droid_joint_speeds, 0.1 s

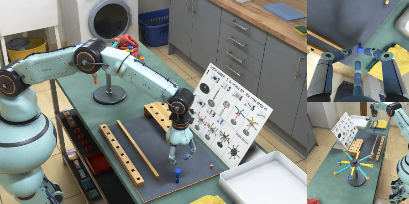R joints 47 57 55 4 66 38, 447 -489 135, 0 2 -100, 5 -100 -2, 35, tips 0 -25 147, 22 13 146, -22 13 147. Torso joints 315. Base. Camera -159 -1459 1158, 38 73 -56, 89 -46 0

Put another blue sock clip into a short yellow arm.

[0.05, 0.16, -0.15, 0.03, -0.02, -0.04, 0.75, 0.000, 0.000, 0.000, 0.000, 0.000, 0.000, 0.000, 0.000, 0.000, 0.000, 0.000, 0.000, 0.00]
